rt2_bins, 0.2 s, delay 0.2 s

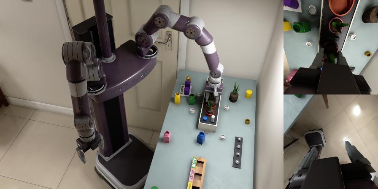R 300 -404 1053, 0 0 -100, 0 -100 0, 94. L 419 349 913, 0 0 -100, 86 50 0, 44. Base. Camera 1060 -754 2210, -53 47 -71, 70 72 -5

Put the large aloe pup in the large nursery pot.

0 128 128 128 128 128 128 0 128 128 125 128 128 128 141 128 128 128
